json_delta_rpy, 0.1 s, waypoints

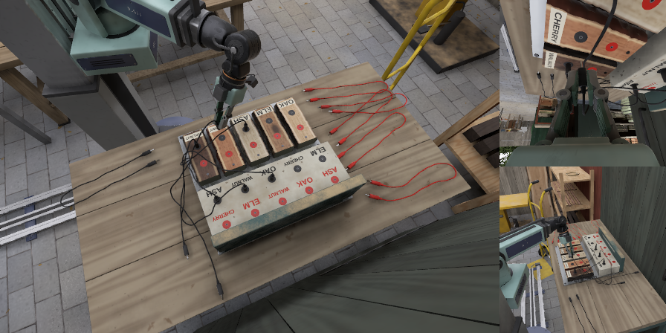R 338 -365 964, -36 -29 -89, 63 -78 0, 12. Base. Camera 373 -808 1606, 5 41 -91, 99 -13 -1

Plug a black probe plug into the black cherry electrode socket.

{"arm": {"position": {"x": 4.4, "y": 5.4, "z": -41.8}, "rotation": {"roll": -4.8, "pitch": 5.5, "yaw": 1.0}, "grip": 0.00}}
